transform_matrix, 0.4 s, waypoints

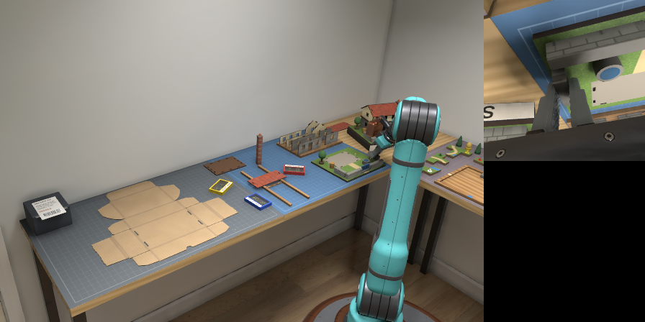R 500 -477 35, 50 0 -87, 0 100 1, 13. Base. Camera -554 1078 942, 69 -55 -47, -61 -79 3
matrix: -0.866 0.003 0.501 0.500 0.006 1.000 0.003 -0.477 -0.501 0.006 -0.866 0.035; gripper: 0.013
base: 0.000 0.000 0.000

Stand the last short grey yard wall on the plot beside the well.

matrix: -0.864 0.003 0.504 0.498 0.003 1.000 0.000 -0.476 -0.504 0.002 -0.864 0.035; gripper: 0.007
